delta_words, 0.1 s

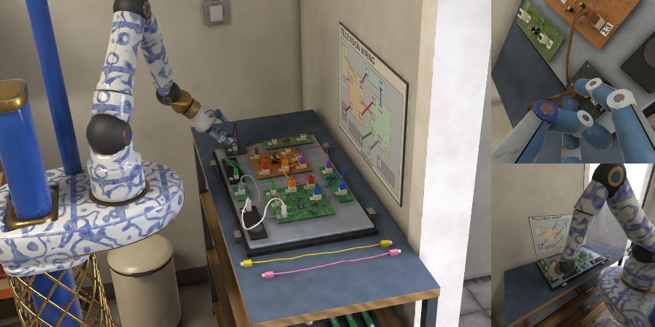R -107 972 1918, 70 70 14, -66 71 -24, 17, tips 0 28 101, 11 4 148, -10 2 148. Base. Camera 1053, -3 49 87, 100 6 0

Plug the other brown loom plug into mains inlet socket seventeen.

R down 4 close 15t500500500i488499495m511499496 B500500500
